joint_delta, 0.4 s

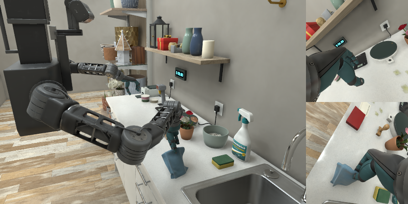R joints 63 36 -69 89 64 -86 -32, 560 -195 1000, 1 -56 -83, 22 81 -54, 0, tips 14 34 125, 18 48 125, 6 45 63, -10 43 56. L joints 55 88 -58 128 42 -59 64, 522 380 1155, 26 5 -96, -95 -18 -26, 52, tips 15 -13 124, 21 -80 126, 4 -80 126, -13 -81 121. Torso joints 456. Base. Camera 134 -1006 1571, 34 88 -33, 93 -36 0

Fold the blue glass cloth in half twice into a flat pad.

R483421470446452521533501t502522493i502483492m500499500r500500500 L500500500500500501500500t500500500i500501500m501499500r500500500 B500500500
